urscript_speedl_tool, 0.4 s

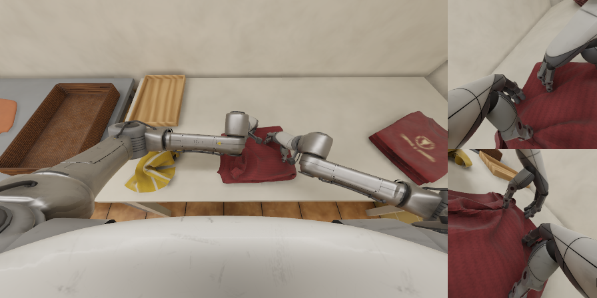R 235 653 360, -1 100 2, -50 -2 86, 103, tips 9 -9 133, 25 111 135, 7 110 135, -11 104 131. L 112 617 417, 1 100 1, -50 2 -87, 59, tips 12 -13 134, 25 -88 135, 7 -88 135, -11 -89 131. Base. Head 0 60. Camera 675, 0 87 49, 100 0 0

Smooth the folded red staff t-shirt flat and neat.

speedl(in_tool([-0.001, -0.001, 0.001, 0.00, 0.00, 0.00]), a=5) # right
rq_move(13) # right
set_thumb([0.000, 0.000, 0.000]) # right
set_index([0.000, 0.000, 0.000]) # right
set_middle([0.000, 0.000, 0.000]) # right
set_ring([0.000, 0.000, 0.000]) # right
speedl(in_tool([-0.014, 0.010, 0.057, 0.00, 0.00, 0.00]), a=5) # left
rq_move(110) # left
set_thumb([0.000, 0.000, 0.000]) # left
set_index([0.000, 0.000, 0.000]) # left
set_middle([0.000, 0.000, 0.000]) # left
set_ring([0.000, 0.000, 0.000]) # left
set_base([0.000, 0.000, 0.000])
set_head([0.00, 0.00])
